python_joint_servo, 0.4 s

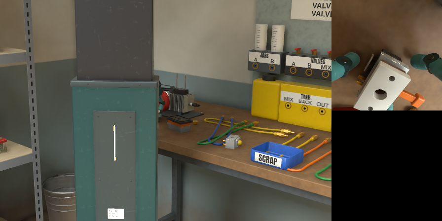R joints 3 0 80 -31 -51 -128, 417 -64 19, 0 -1 -100, -75 66 0, 76, tips 0 -50 152, 39 22 152, -38 22 152. Torso joints 818. Base. Camera -1410 -169 505, 97 2 -24, 3 -100 1
arm.servo_j([0.055, -0.004, 1.395, -0.546, -0.885, -2.235])
arm.gripper.move(0.076)
arm.move_thumb(0.000, -0.050, 0.152)
arm.move_index(0.039, 0.022, 0.152)
arm.move_middle(-0.038, 0.022, 0.152)
torso.move(0.818)
base.move(0.000, 0.000, 0.000)

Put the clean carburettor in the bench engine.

arm.servo_j([0.056, -0.030, 1.562, -0.494, -1.007, -2.323])
arm.move_thumb(0.000, -0.047, 0.152)
arm.move_index(0.040, 0.023, 0.152)
arm.move_middle(-0.041, 0.023, 0.152)
